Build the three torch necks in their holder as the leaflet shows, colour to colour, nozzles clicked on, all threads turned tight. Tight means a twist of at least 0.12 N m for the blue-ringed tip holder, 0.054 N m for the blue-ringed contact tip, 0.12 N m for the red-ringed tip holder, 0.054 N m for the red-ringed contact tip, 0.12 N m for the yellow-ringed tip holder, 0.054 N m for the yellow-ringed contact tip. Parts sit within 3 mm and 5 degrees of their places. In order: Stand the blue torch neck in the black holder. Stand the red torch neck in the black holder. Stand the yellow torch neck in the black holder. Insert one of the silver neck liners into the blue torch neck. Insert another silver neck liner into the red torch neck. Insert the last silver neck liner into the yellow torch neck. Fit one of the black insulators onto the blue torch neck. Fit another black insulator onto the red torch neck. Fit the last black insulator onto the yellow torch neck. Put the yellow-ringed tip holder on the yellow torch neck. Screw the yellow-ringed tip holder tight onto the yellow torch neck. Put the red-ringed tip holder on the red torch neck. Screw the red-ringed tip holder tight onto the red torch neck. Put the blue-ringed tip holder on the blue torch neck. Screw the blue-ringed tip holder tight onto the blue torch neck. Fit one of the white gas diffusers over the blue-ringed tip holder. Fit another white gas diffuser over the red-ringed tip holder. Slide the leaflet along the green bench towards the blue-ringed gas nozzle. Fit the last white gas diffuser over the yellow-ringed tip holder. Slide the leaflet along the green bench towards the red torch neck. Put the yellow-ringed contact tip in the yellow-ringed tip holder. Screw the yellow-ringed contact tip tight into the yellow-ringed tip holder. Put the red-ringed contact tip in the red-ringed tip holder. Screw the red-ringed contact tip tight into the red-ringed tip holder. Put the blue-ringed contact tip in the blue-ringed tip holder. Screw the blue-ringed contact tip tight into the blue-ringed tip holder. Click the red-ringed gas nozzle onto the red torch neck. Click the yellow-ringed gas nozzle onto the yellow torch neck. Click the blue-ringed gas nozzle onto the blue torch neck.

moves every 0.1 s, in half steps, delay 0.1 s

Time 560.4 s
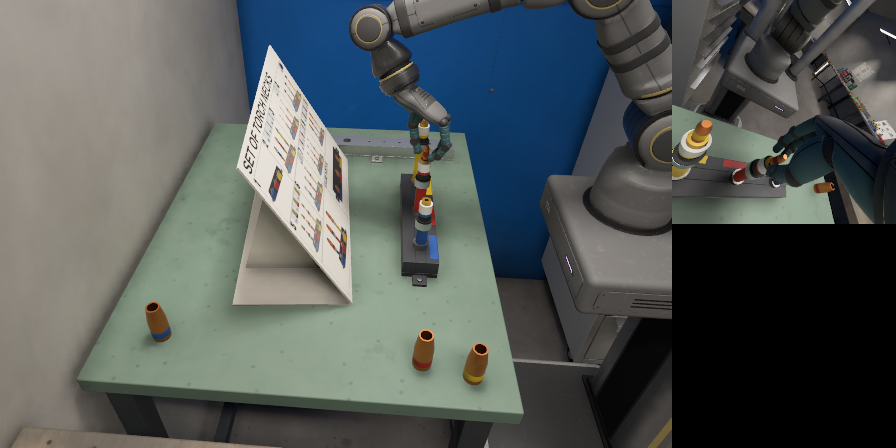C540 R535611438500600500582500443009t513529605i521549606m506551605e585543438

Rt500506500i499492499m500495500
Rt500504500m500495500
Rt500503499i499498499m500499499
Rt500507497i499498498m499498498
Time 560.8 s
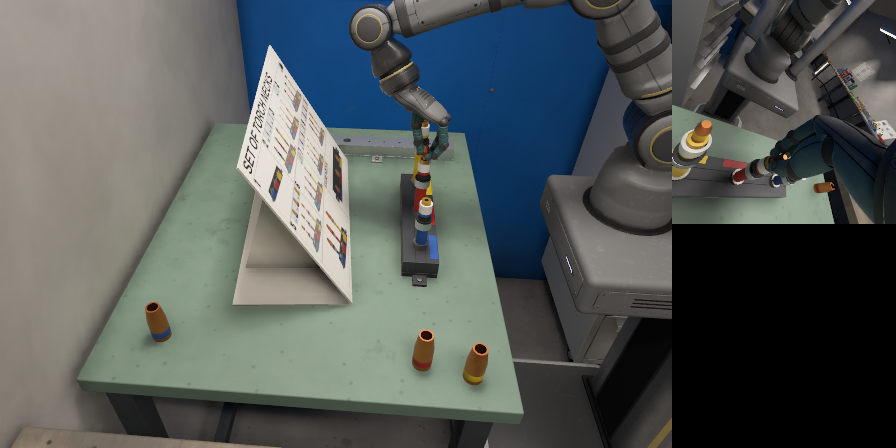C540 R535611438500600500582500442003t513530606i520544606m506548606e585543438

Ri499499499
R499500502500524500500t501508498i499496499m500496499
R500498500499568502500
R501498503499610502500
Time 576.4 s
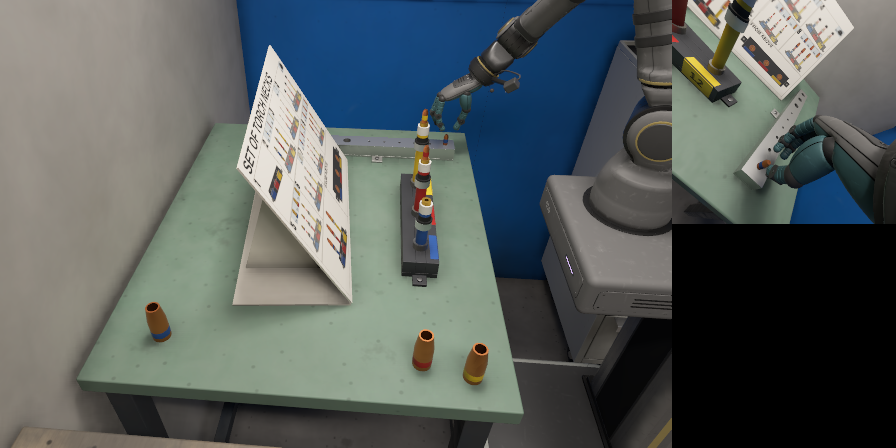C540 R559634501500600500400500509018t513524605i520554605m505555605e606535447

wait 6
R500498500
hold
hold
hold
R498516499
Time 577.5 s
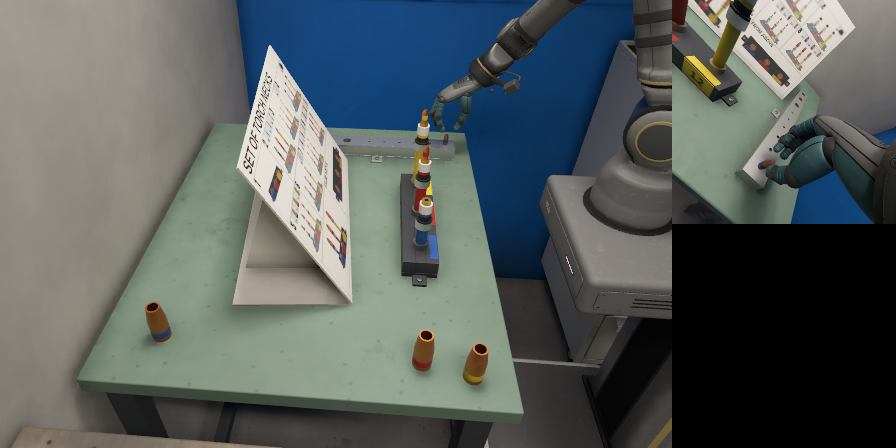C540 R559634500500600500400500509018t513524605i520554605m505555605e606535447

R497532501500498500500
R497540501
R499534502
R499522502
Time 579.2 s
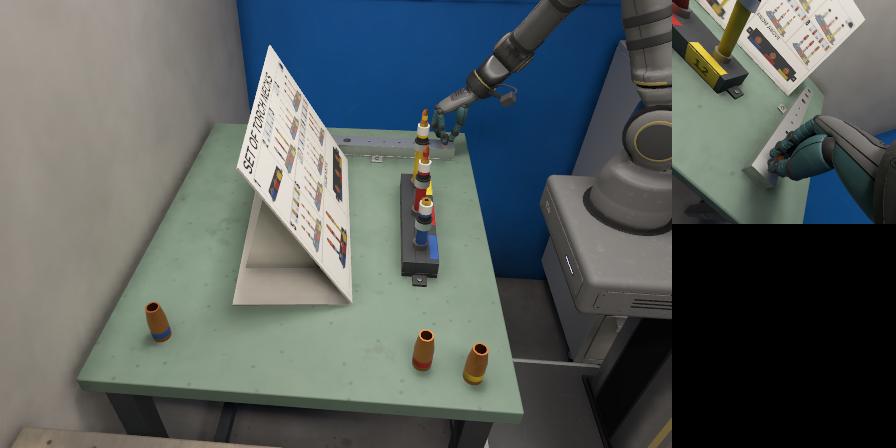C540 R558641500500600500400500508003t513530605i520545606m506547606e603537450

R500464500
R498430492500496500500t500504499
R493396480500488500500
R486378458500470500500
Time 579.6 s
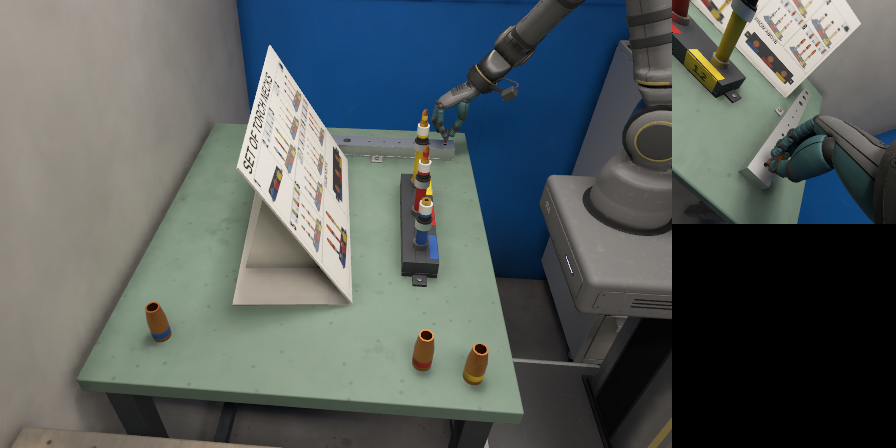C540 R558634500500600500400500507003t513531605i520546605m506548605e608534446

R480374432500448500500
R473388412501426498500
R470406400499412497500
R467426393499404497500
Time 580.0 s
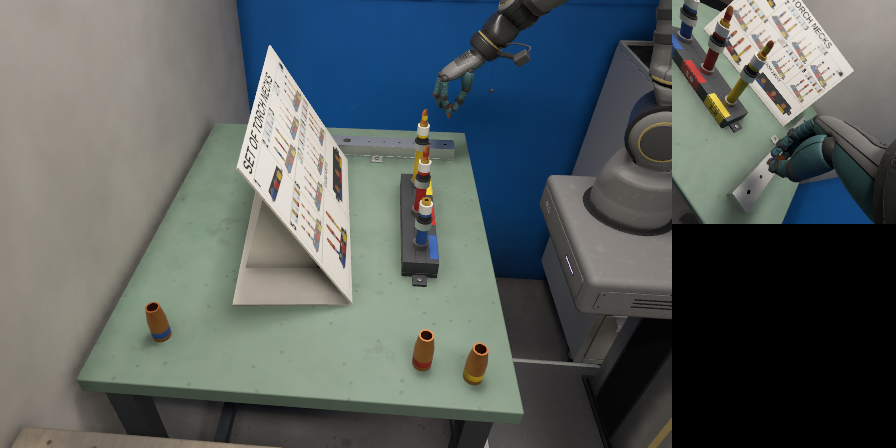C540 R554613487500600501404500472003t513531605i520546605m506548605e617531438

R467442389498398499500
R465454388498396499500
R465464388498394499500
R465472388498394499500
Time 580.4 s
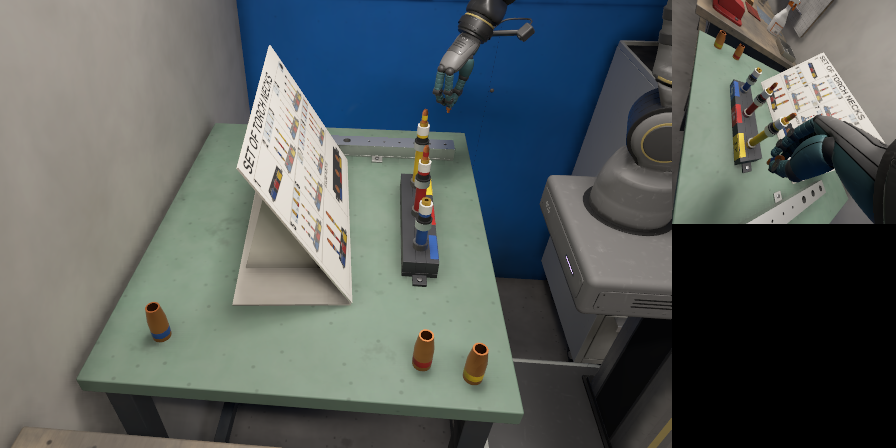C540 R549604469500600501435501424003t513531605i520546605m506548605e615531437

R465480388498394499500
R465486388498394499500
R465490388498394499500
R465496388498396499500
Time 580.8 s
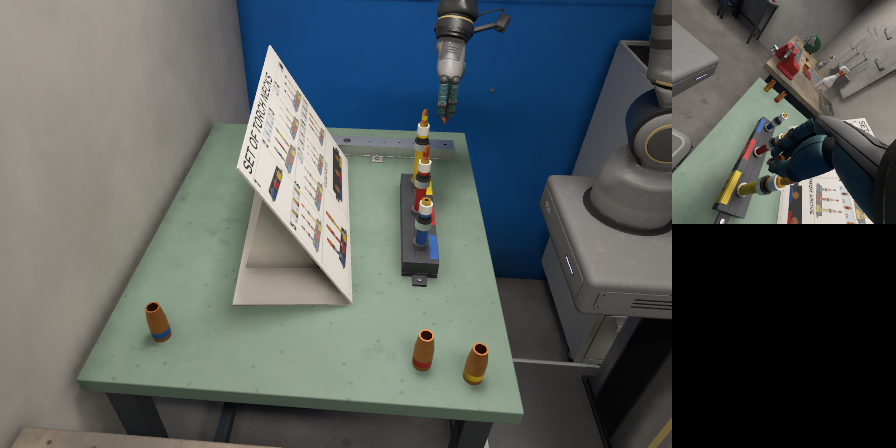C540 R543601450500600501491501400003t513531605i520546605m506548605e607533437

R466500386498396499500
R467506389498400499500
R469512394498404499500
R470518404498414499500
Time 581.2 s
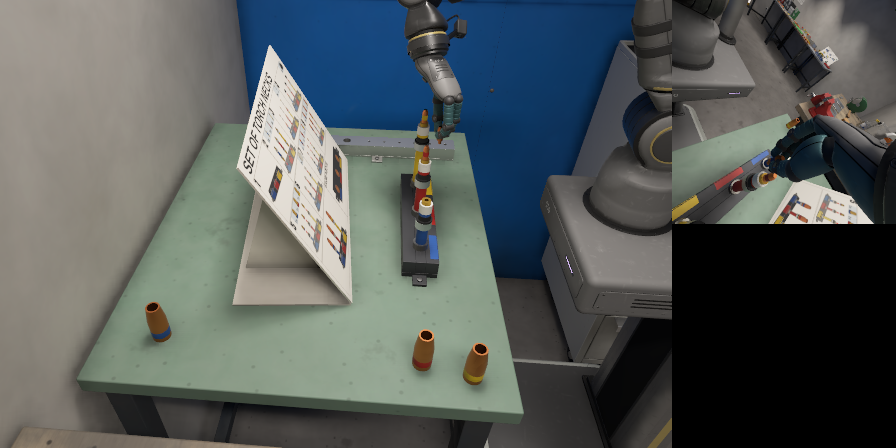C540 R538602431500600501547500412003t513531605i520546605m506548605e596537435

R473524415499424502500
R478530427499438502500
R482534440499454502500
R487536457500470500500e469520477
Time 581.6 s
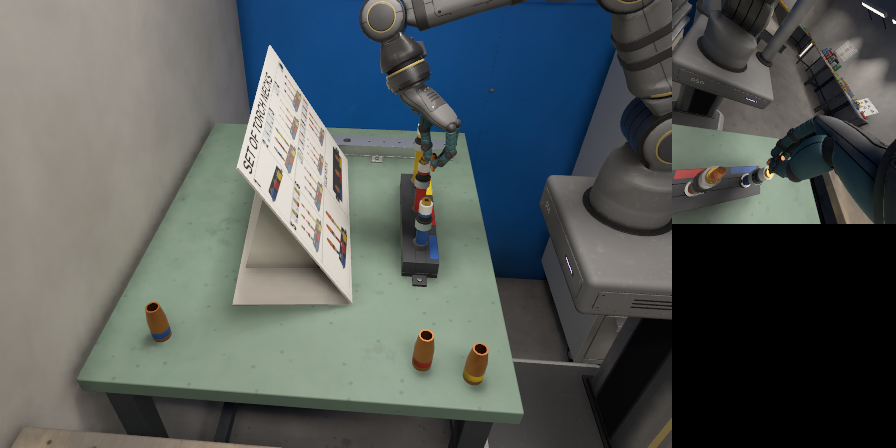C540 R534605419500600500576500434003t513531605i520546605m506548605e587541431

R493534476500484500500
R497526489
hold
R499506502
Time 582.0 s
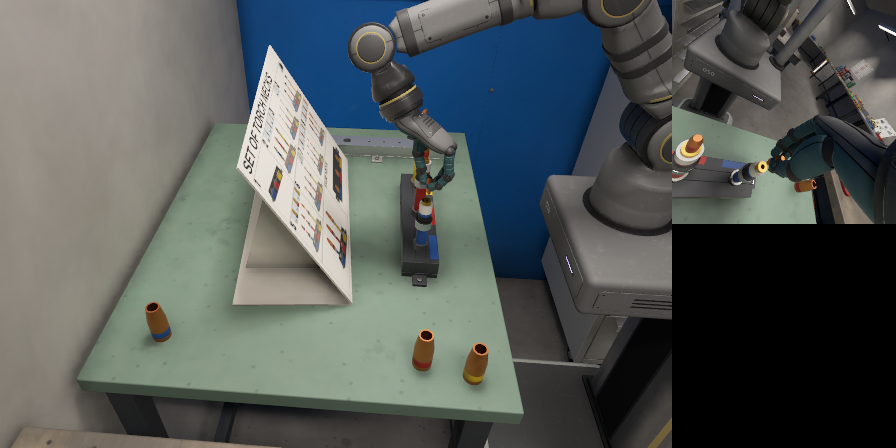C540 R533611415500600500582500442003t513531605i520546605m506548605e585543429

hold
hold
hold
hold
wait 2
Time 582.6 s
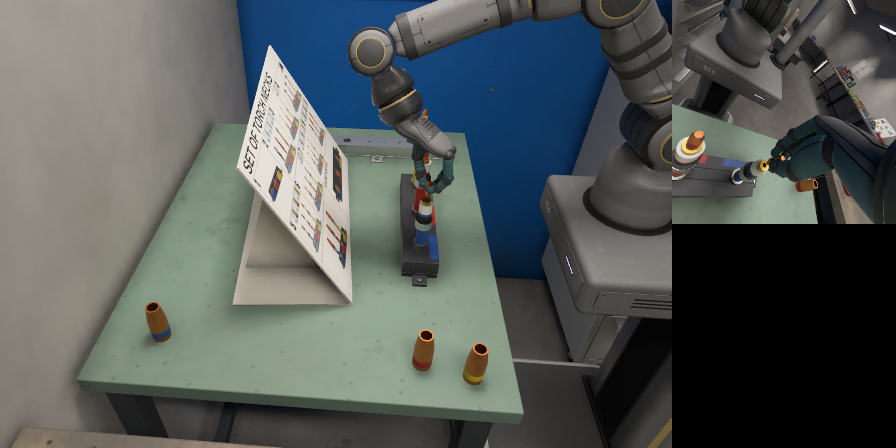C540 R533611415500600500582500442003t513531605i520546605m506548605e585543429

hold
hold
Rt501504499i500499500m499497499
R501500503
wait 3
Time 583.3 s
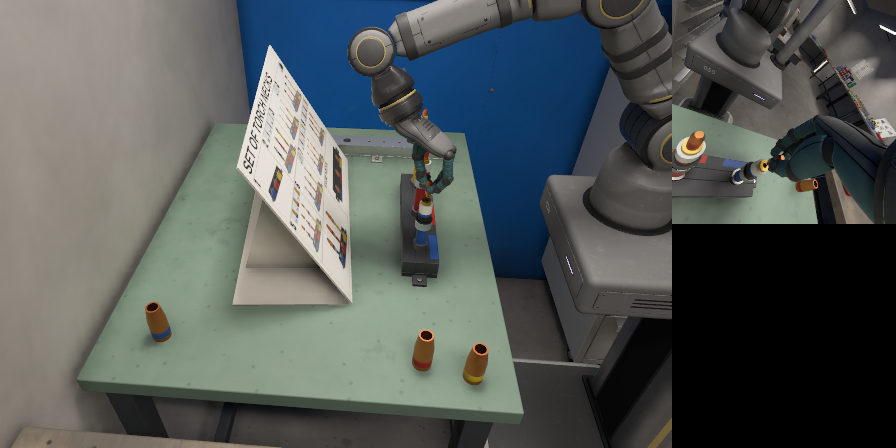C540 R533611415500600500582500442003t514531605i520547606m505547605e585543429

R499504502497500501500
R498508504495500502500
R500510504
R501510503
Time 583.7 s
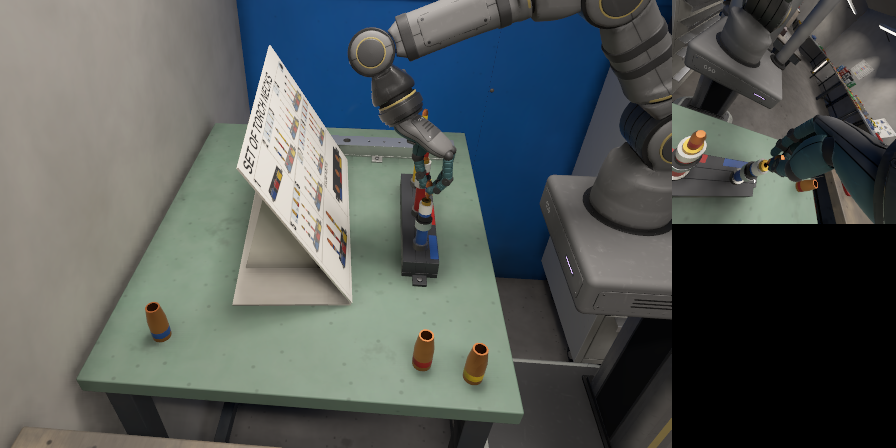C540 R533612415499600499582500442003t514531605i520547606m505547605e585543429

R499508502
R500506500t499504498m500499499
R499504502
hold
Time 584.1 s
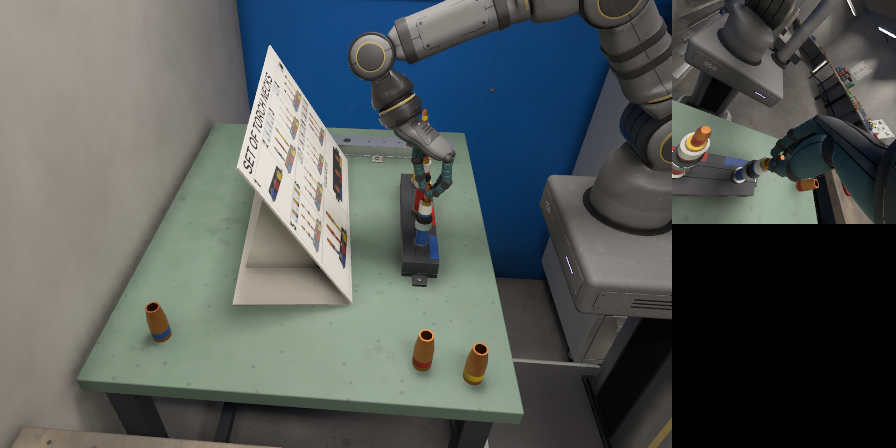C540 R533614415499600498582499442003t513532604i520547606m505547605e584544430

hold
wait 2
R502502501500544500500
R502502501500588500500
R502500501500626500500
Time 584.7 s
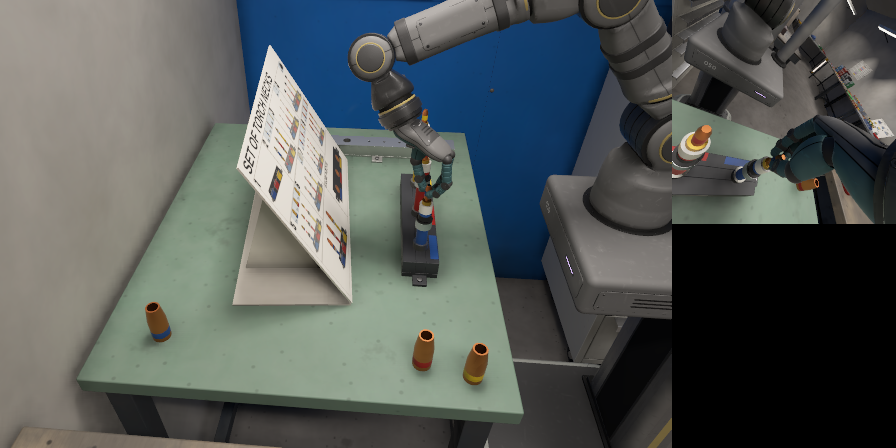C540 R533614415499600498570500428003t513532604i520546606m505548605e587542430

R501500503500638500500
R502500501498640499500
R501500503497640501500
R502500501497640501500
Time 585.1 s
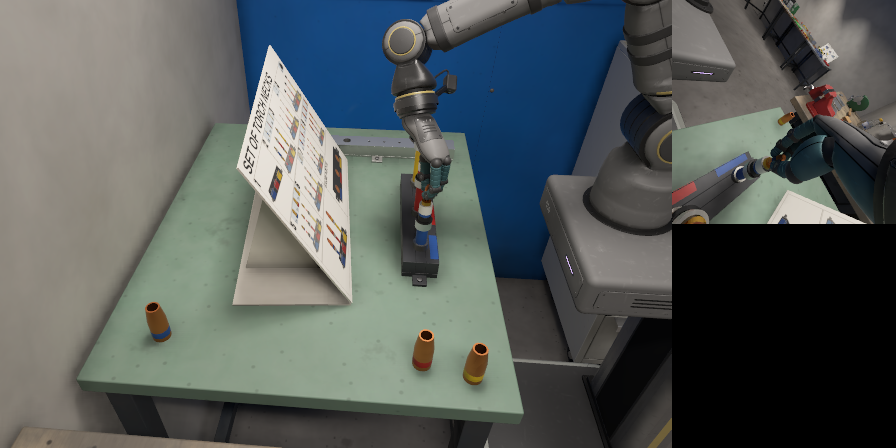C540 R533614415498600500508500400002t512532604i520546605m505548605e601534432

R502500501499640502500
R502500501500640500500
R502500501500636500500
R500500500500624500500
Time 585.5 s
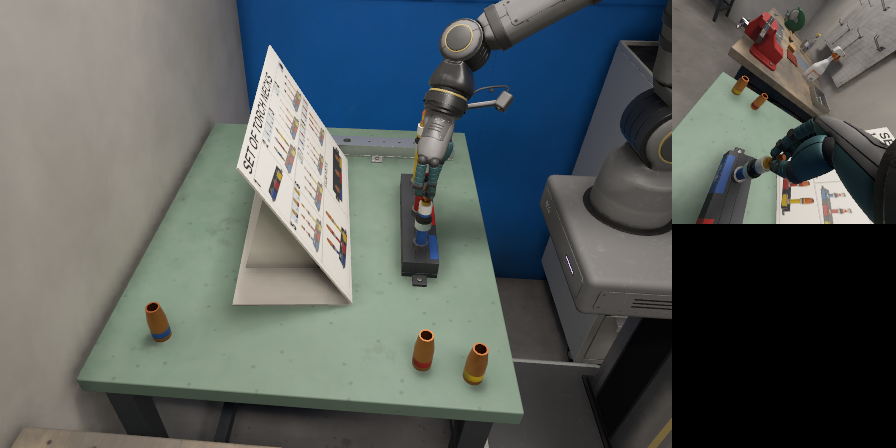C540 R533614415499600501434500425002t512532604i520546605m505548605e619530430

R498500499499610502500e562500474
R496498498501598503500
R496498498501592503500e530506437
R496498498501588503500t501502500i499498499m500496499
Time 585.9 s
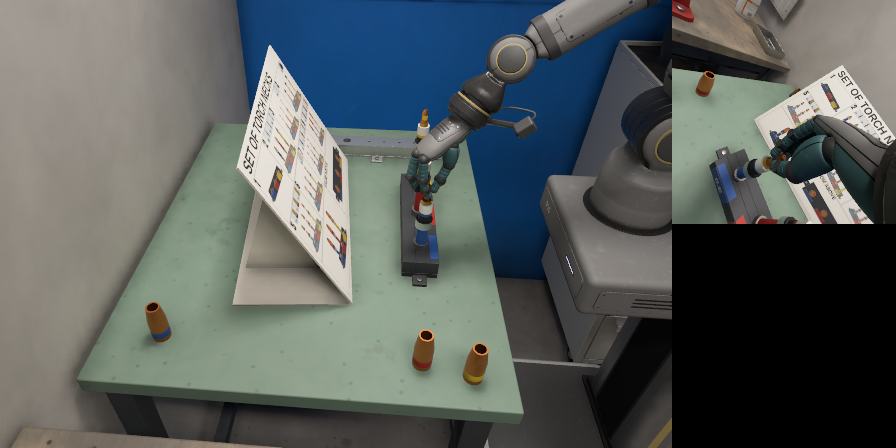C540 R534614415500600502401500485002t512532604i520546605m505548605e628530425

R496498498499590502500
R496498498499602502500e505530382
R497498501500618500500
R497502501500632500500t502504499i500499500
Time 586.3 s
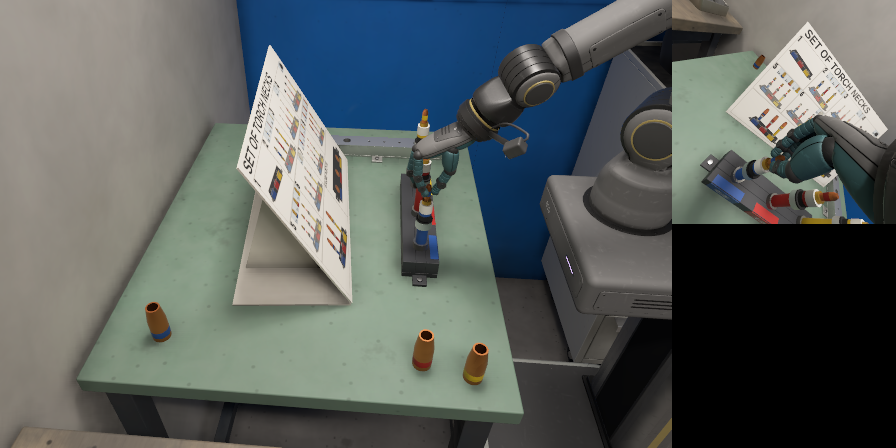C540 R533613415500600502408499540003t512531604i520545605m505547606e630534407

R497506501500638500500
R497506501500640500500
R499504502500640500500
R499504502498640499500
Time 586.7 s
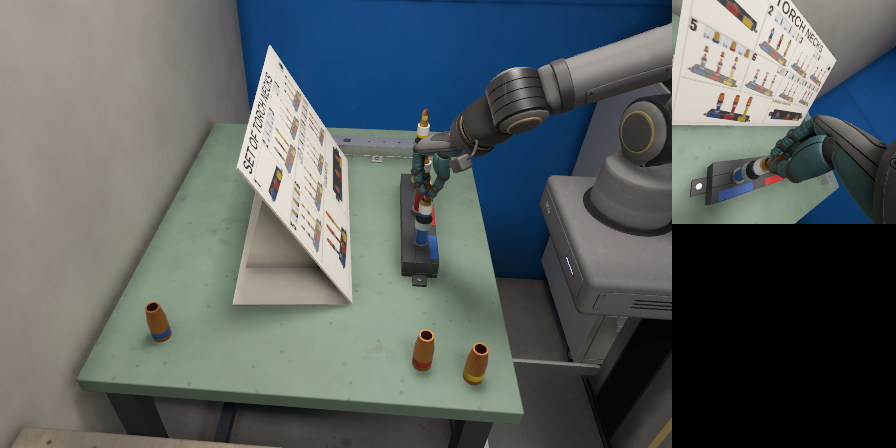C540 R533614415501600502455499590003t512531604i520546605m505547606e620547386

R499504502498640499500
R499504502498640499500
R499502502498636499500e380556507
R499502502498602499500
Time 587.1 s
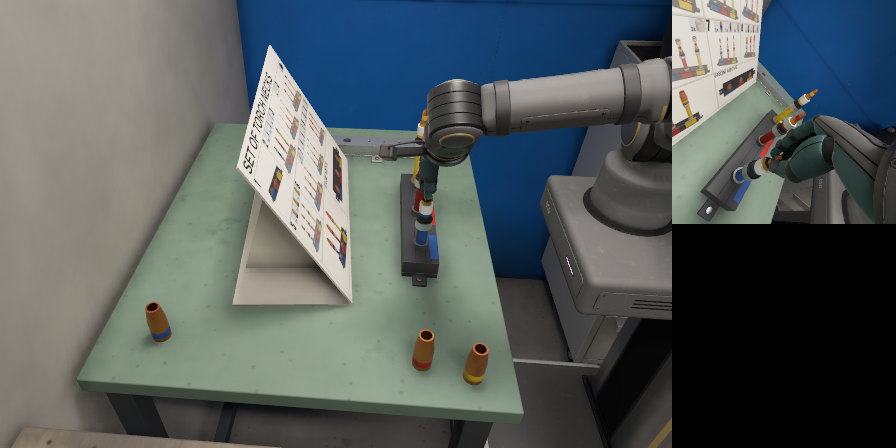C540 R533614415502600500543499590002t513531604i520546605m505547605e601559380

R498500504498560499500
hold
hold
hold
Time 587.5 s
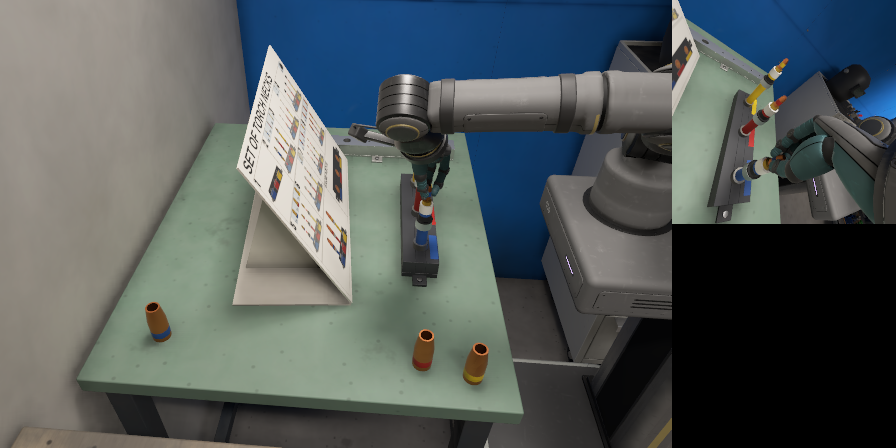C540 R533614415502600500565499576002t513531604i520546605m505546605e594562382

R499500502499454502500m500498499
R500500500499410502500t500502500m500499500
R502498501499372502500t500499500i500501500m500501500e612440495
R503498499500360500500i500501500m500502500
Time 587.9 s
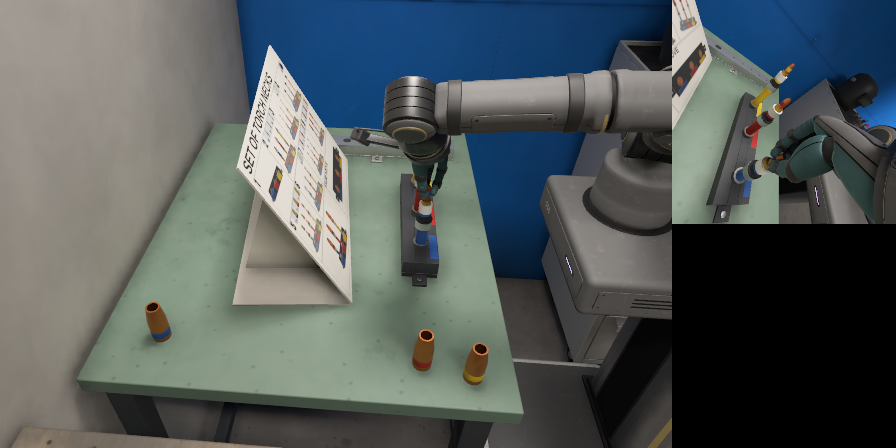C540 R533615415502600500542499591003t513531605i520546605m505546605e603557380

R502498501500358500500t499498500i500502500m500503500
R502498501500356500500t500498500i500502500m500503501
R501498503499356502500t500495500i500505500m500505501
R501500503499356502500t500496500i500506500m500505500
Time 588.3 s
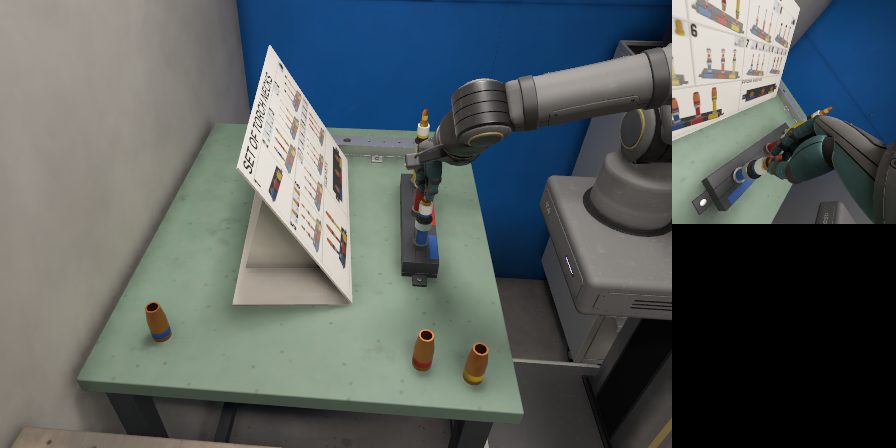C540 R533614415501600501455500589009t513528605i520549606m505550606e622544388

R501502503500358500500
R502506501500362500500
R504508502500376500500e514452637
R503508504500392500500e499468615
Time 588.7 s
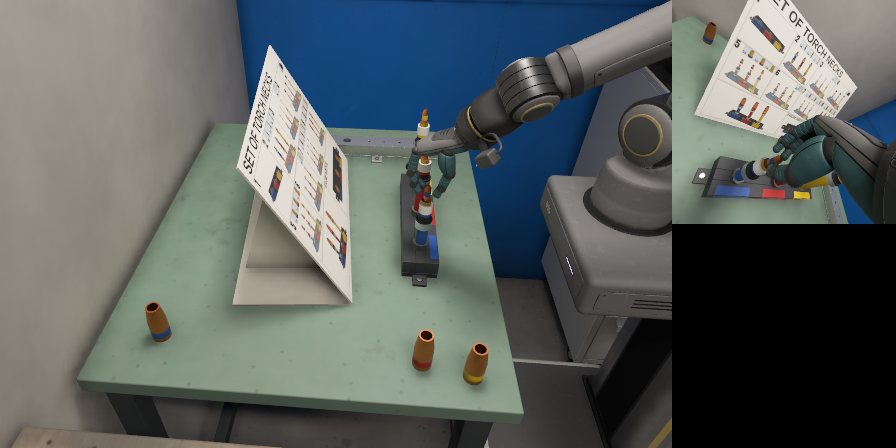C540 R533614415500600501405500531016t513525605i520554606m505554605e629532412

R500506504500404500500e488482594
R500504504500410500500
R499504506501412498500
R497502505500410500500
